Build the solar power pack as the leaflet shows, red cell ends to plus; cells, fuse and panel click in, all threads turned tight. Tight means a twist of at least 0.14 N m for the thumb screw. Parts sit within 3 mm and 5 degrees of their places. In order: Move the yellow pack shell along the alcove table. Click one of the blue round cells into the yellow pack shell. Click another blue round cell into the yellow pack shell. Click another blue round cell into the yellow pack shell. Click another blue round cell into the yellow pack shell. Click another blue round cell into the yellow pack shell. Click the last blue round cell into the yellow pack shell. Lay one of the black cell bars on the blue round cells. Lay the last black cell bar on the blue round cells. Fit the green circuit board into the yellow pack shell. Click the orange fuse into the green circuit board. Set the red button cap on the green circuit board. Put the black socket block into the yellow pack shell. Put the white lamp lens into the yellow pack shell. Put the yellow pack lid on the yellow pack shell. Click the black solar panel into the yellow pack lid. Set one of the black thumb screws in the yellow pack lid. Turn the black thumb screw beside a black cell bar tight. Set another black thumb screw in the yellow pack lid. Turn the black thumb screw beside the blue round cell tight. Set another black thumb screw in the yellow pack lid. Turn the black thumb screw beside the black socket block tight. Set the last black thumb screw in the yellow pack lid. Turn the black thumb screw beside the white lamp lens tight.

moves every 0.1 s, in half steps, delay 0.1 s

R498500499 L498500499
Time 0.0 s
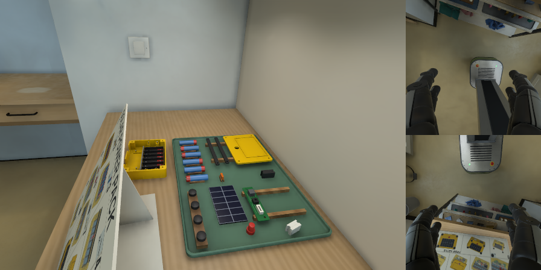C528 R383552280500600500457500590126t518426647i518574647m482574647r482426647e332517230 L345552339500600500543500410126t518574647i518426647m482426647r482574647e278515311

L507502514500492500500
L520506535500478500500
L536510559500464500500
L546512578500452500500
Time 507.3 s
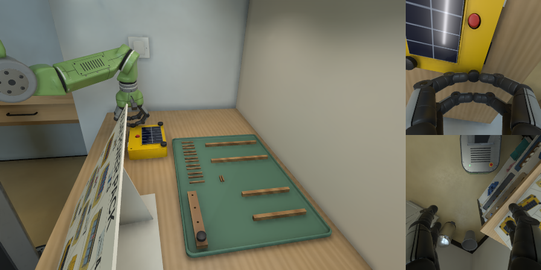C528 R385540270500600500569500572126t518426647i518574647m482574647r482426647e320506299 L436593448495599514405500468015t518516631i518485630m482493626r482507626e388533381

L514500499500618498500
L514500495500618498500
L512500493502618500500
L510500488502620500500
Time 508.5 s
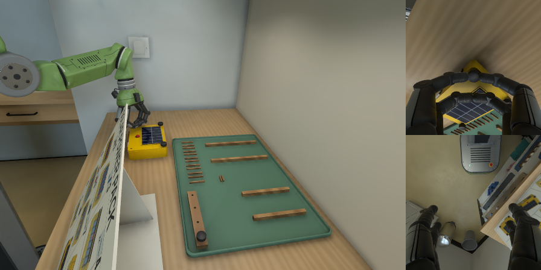C528 R385540270500600500569500572126t518426647i518574647m482574647r482426647e320506299 L441593441513599491556501583015t518516630i518484630m482493626r482507626e388531384

L488500494500582500500
L490500496500560500500
L492500498500542498500
L496500498500522498500t500495498i500508496m500498501r500502501
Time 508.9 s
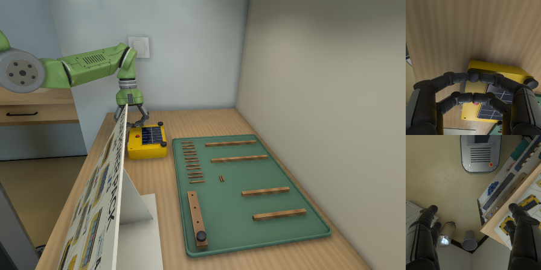C528 R385540270500600500569500572126t518426647i518574647m482574647r482426647e320506299 L438593439505599485595500532015t518515630i518484630m482493626r482507626e390529386

Li500509496m500500501r500501501
Lt500494497i500510495m500501500r500499500
Lt500493496i500511494m500503499r500498499
Lt500495497i500509496m500502499
Lt500498499i500503499m500500499r500500499
Lt500501500i500499500m500498500r500501500
Lt500501500m500497500r500502500
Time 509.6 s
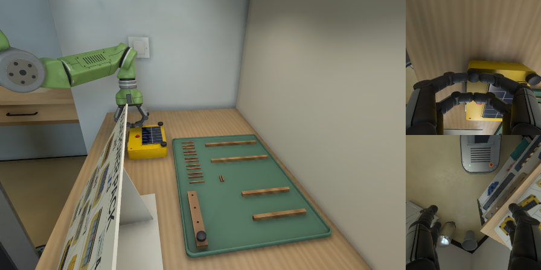C528 R385540270500600500569500572126t518426647i518574647m482574647r482426647e320506299 L438593439505599484597500526015t518516630i518484630m482493626r482507626e390529386

Lt500502500i500498500m500497501r500503501
Lt500503500i500498500m500497501r500504501
L498498500t500506500i500494500m500492501r500508501
Lt500504500m500491502r500510502
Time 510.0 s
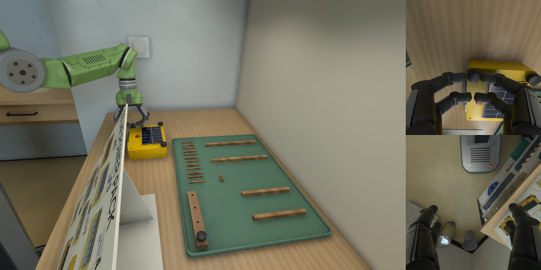C528 R385540270500600500569500572126t518426647i518574647m482574647r482426647e320506299 L438593439505599484597500526020t518518630i518482630m482490627r482510627e390529386

Li500497500m500491502r500509502
Li500500501m500494502r500506502
Lt500499500i500501500m500497502r500503502
Li500501500
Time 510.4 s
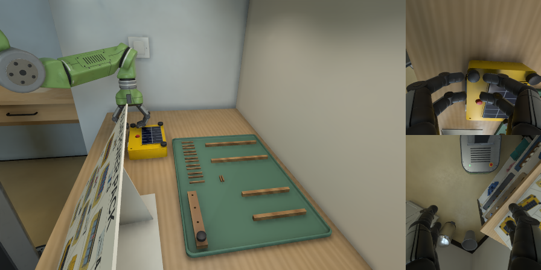C528 R385540270500600500569500572126t518426647i518574647m482574647r482426647e320506299 L438593439505599484597500526029t518522630i518478630m482480629r482520629e390529386

L498498500500494500500m500499501r500501501
L504496502500462500500
L508494504500430500500
L510496506500412500500
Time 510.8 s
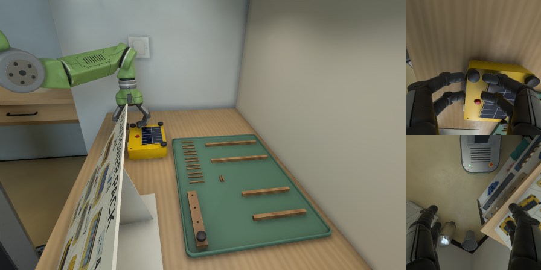C528 R385540270500600500569500572126t518426647i518574647m482574647r482426647e320506299 L439593439506599485593500536027t518521630i518478631m482479630r482521630e390529386

L508498508500408500500
L506498508500408502500
L506498510500408500500
L503500512500408500500
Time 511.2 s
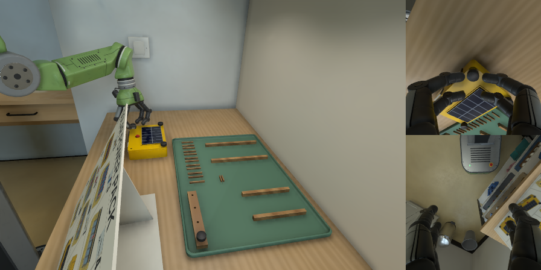C528 R385540270500600500569500572126t518426647i518574647m482574647r482426647e320506299 L441593441513599491552500585027t518521630i518478631m482479630r482521630e388531384

L502500512500410500500
L498498512500418500500
L496498510500426500500
L496500508500444500500
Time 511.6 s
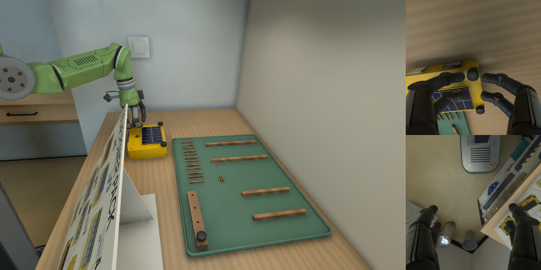C528 R385540270500600500569500572126t518426647i518574647m482574647r482426647e320506299 L442593444516599501490500599027t518521630i518478631m482479630r482521630e387532381

L498500504500464500500
L498502502500482500500
L498506500
hold
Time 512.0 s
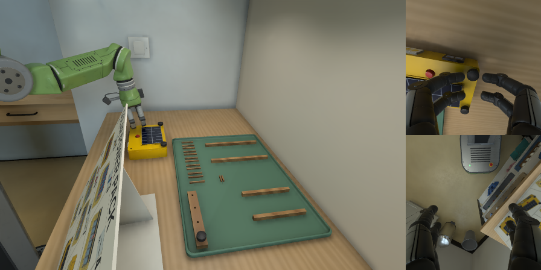C528 R385540270500600500569500572126t518426647i518574647m482574647r482426647e320506299 L441593446514599506461500592027t518521630i518478631m482479630r482521630e386532380

hold
hold
Lt500495500i500505500m500505500r500495500
hold
Li500505500m500505500
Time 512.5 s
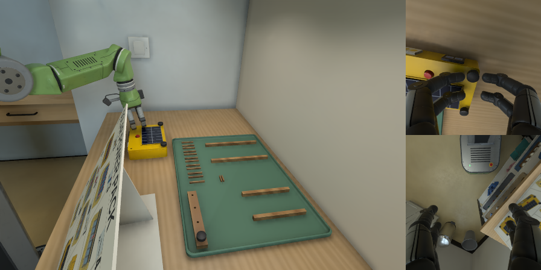C528 R385540270500600500569500572126t518426647i518574647m482574647r482426647e320506299 L441594446514599506461500592025t518520630i518479631m482479630r482520630e386532380

Lt500497500i500502500m500505500r500495500
Lt500501500i500500499m500505500r500495500
Lt500503500m500505500r500495500
Lm500505500r500495500
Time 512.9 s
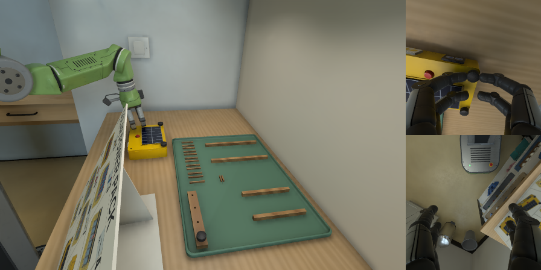C528 R385540270500600500569500572126t518426647i518574647m482574647r482426647e320506299 L441594446514599506461500592018t518516630i518482631m482486630r482514630e386532380

Lm500505500r500495500
Li500500501m500505500r500495500
Lm500505500r500495500
Lt500498500i500501500m500501500r500499500
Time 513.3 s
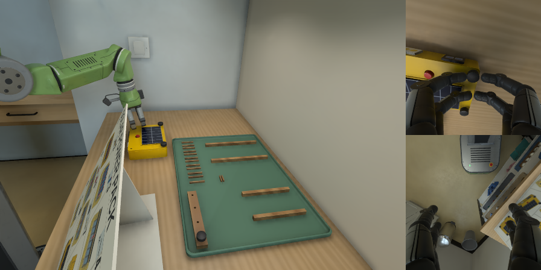C528 R385540270500600500569500572126t518426647i518574647m482574647r482426647e320506299 L441594446514599506461500592022t518519630i518481630m482491631r482509630e386532380

Lt500490496i500512494m500510493r500490493
Lt500483491i500522486m500520485r500480485
Lt500481489i500528481m500525479r500475479
hold
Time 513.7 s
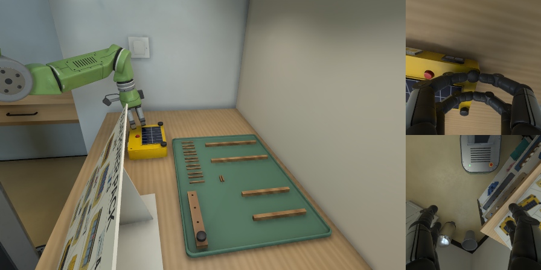C528 R385540270500600500569500572126t518426647i518574647m482574647r482426647e320506299 L441594445514599506461500592015t518515629i518484630m482494629r482506629e386532380

Lt501482489i500528481m500524481r500476481
L500498498500514500500
L500500492502538500500
L500500488502556500500t499482488
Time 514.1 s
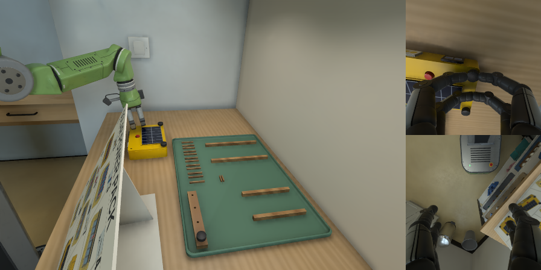C528 R385540270500600500569500572126t518426647i518574647m482574647r482426647e320506299 L442594445515599505468500595015t520514630i518483630m482495629r482505629e386532381

L498500488500564500500
L497500488498564500500
L497500488500564500500
L496500490500550500500
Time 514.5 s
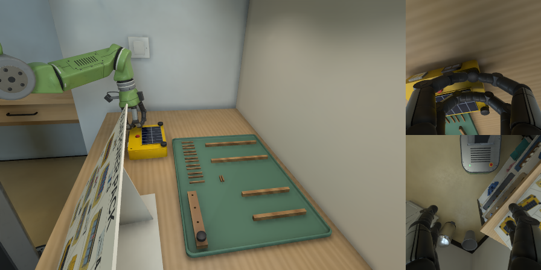C528 R385540270500600500569500572126t518426647i518574647m482574647r482426647e320506299 L442594443516599498513500599014t519514630i518483631m482495629r482505629e387532382

L496500494500526500500
hold
L498500498
hold
L498500498500506500500
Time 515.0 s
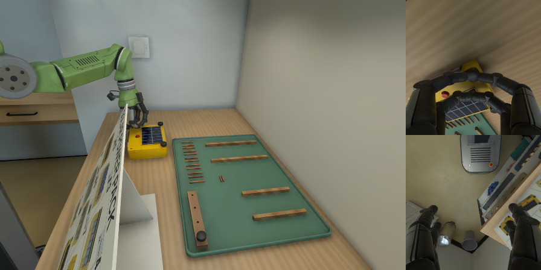C528 R385540270500600500569500572126t518426647i518574647m482574647r482426647e320506299 L442594442515599496529500596014t519514630i518484631m482495629r482505629e387531382

L496500496500518500500
L496500494500526498500
L496500494500526498500
L496500496500520500500
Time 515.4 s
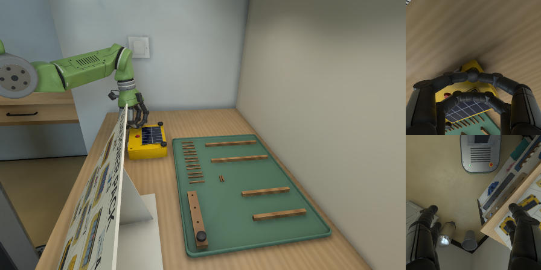C528 R385540270500600500569500572126t518426647i518574647m482574647r482426647e320506299 L442594442514599494539500592014t519514630i518484630m482495629r482505629e388531383

hold
hold
hold
Lt500490494i500516491m500514491r500486491
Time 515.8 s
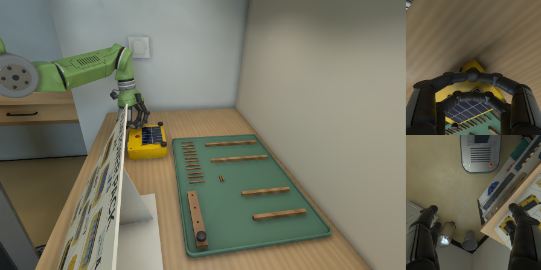C528 R385540270500600500569500572126t518426647i518574647m482574647r482426647e320506299 L441594441514599493547500588014t519514630i518484631m482495629r482505629e388531383

Lt500499500i500501500m500501500r500499500
Lt500501500i500499500m500499500r500501500
Lt500502500i500498500m500499500r500501500
Lt500502500i500498500m500499499r500501499
Lt500502499i500498499m500498499r500502499
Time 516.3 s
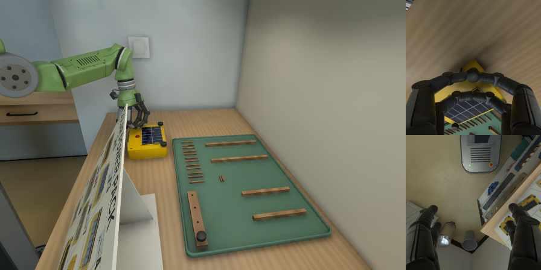C528 R385540270500600500569500572126t518426647i518574647m482574647r482426647e320506299 L441594441514599493547500588017t519516630i518482631m482493630r482507630e388531383

Lt500508500i500492500m500488500r500512500
Lt500510501i500493500m500486501r500514501
Lt500505500i500496500m500488501r500512501
Lt499500500i500501500r500507501
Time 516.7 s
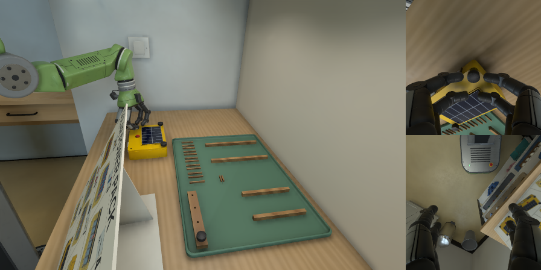C528 R385540270500600500569500572126t518426647i518574647m482574647r482426647e320506299 L441594441514599493547500588033t519525631i518475631m482482630r482518630e388531383

Lt500497500
Lt500498500i500502500
L498490500m500499500
L498474498
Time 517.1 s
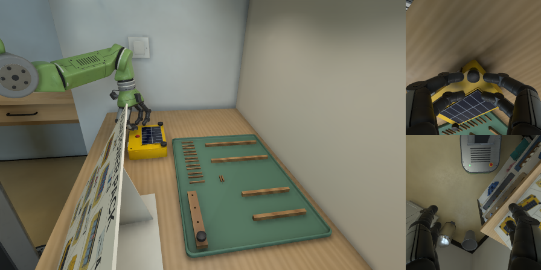C528 R385540270500600500569500572126t518426647i518574647m482574647r482426647e320506299 L441594441514599493547500588030t519523630i518477631m482478630r482522630e388531383

L502462492500506500500
L511454480500516500500
L526458457500534500500
L543470430498554500500
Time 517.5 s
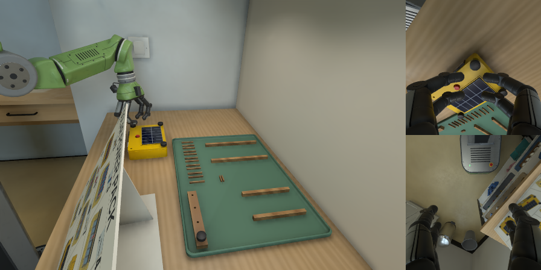C528 R385540270500600500569500572126t518426647i518574647m482574647r482426647e320506299 L443585438513599492554499584029t519523630i518477631m482478630r482522630e388530383

L556478414498568500500
L564480413498574500500
L568480413498574498500
L572480417498574498500
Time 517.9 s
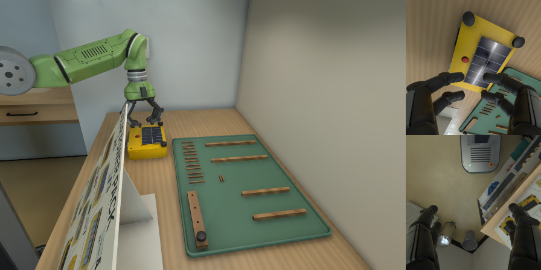C528 R385540270500600500569500572126t518426647i518574647m482574647r482426647e320506299 L455581421507599487587500548029t519523630i518477631m482478630r482522630e390529381

L572482417498574500500
L574482417498574500500
L572486415498574498500
L572488415498574498500
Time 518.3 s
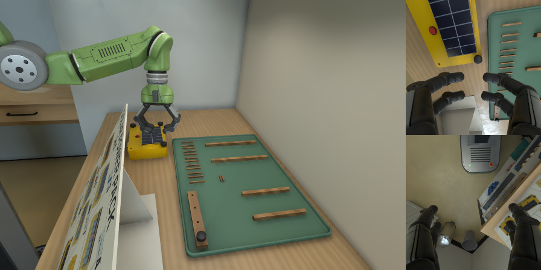C528 R385540270500600500569500572126t518426647i518574647m482574647r482426647e320506299 L471577403499599484600501496029t519523630i518477631m482478630r482522630e399525382

L570490413496574500500
L568492411496574500500
L562498408498572498500
L556502404498574498500
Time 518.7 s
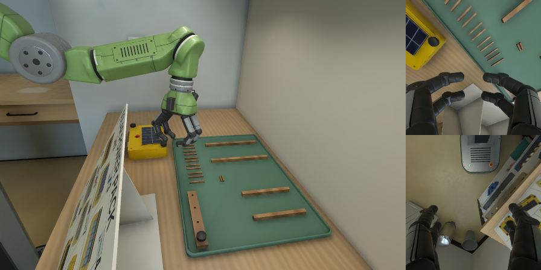C528 R386540270500600500569500572126t518426647i518574647m482574647r482426647e320506299 L485576384490598486583501445029t519523630i518477631m482478630r482522630e414520381

L548508402498574498500
L542514398498574498500
L532520395498572498500
L524526395498572498500
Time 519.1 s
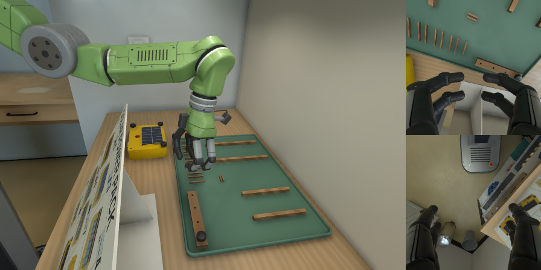C528 R386540270500600500569500572126t518426647i518574647m482574647r482426647e320506299 L494578366484598492549501413029t519523630i518477631m482478630r482522630e427515373

L514532395500574498500
L504536394500574498500
L496534406498566498500
L493528426498552498500
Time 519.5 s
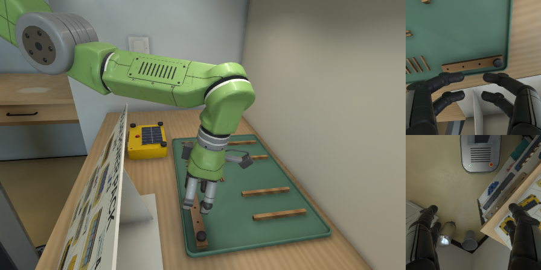C528 R386540270500600500569500572126t518426647i518574647m482574647r482426647e320506299 L498586341481598503491501400029t519523630i518477631m482478630r482522630e436510361

L494520448498538498500
L495512468498524498500
L497506486498512498500
L494502496
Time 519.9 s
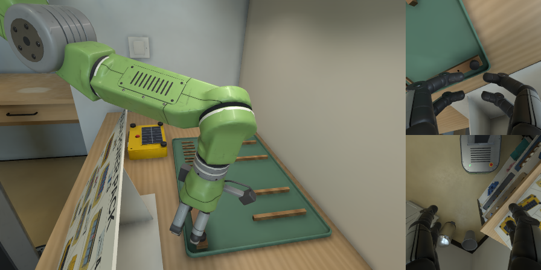C528 R385540270500600500569500572126t518426647i518574647m482574647r482426647e319506299 L497590331483598507466501406029t519523630i518477631m482478630r482522630e438507353

hold
L498498500500500500500
hold
hold
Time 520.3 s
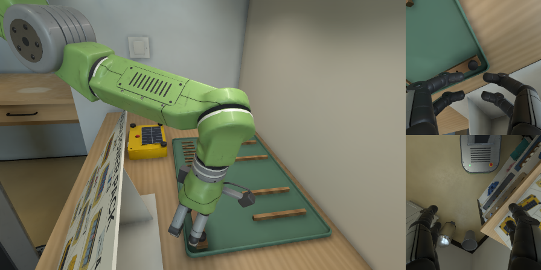C528 R385540270500600500569500572126t518426647i518574647m482574647r482426647e320506299 L497591331483598506466500406029t519523630i518477631m482478630r482522630e438507353

hold
hold
L500508502
L500520502
L500528502500498502500
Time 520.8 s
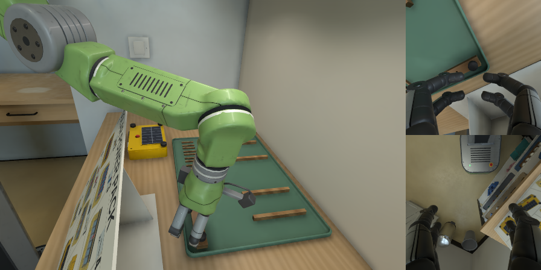C528 R385540270500600500569500572126t518426647i518574647m482574647r482426647e320506299 L497592331483598506466500406029t519523630i518477631m482478630r482522630e439507353

L498528500
L500522500
L496516500
hold
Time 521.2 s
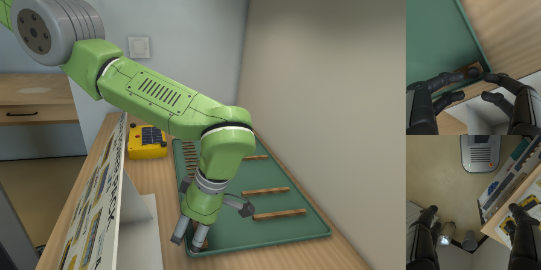C528 R386540270500600500569500572126t518426647i518574647m482574647r482426647e320506299 L498598331482598506466500406029t519523630i518477631m482478630r482522630e443503351

L496500500
hold
hold
L496498502t500497500i500503500m500503500r500497500
